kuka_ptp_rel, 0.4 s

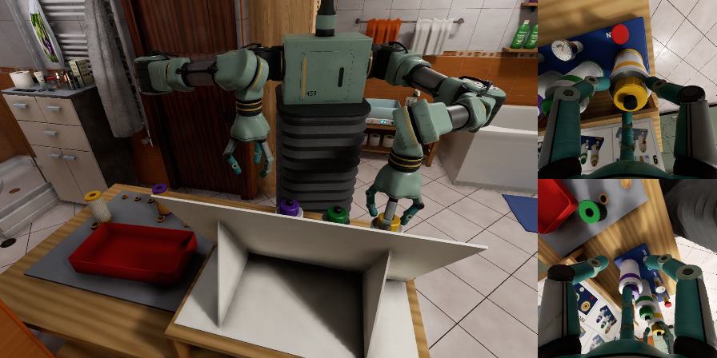R joints 95 51 -86 119 -122 118 104, 426 -236 257, -1 0 -100, -27 96 0, 61, tips 0 -39 146, 33 19 147, -33 19 147. L joints 84 19 -82 79 -136 117 112, 565 81 189, 0 0 -100, -2 100 0, 59, tips 0 38 147, 32 -18 147, -33 -19 146. Torso joints 434. Base. Camera 1042 -191 626, -83 0 -55, 1 100 -2

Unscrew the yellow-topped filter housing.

R: GRIP(61.5)
L: PTP_REL {A1 4.13, A2 0.16, A3 -7.19, A4 -0.05, A5 8.39, A6 -6.94, A7 -43.95}
L: GRIP(58.0)
L: SET_thumb({thumb_x 0.0, thumb_y -1.9, thumb_z -0.1})
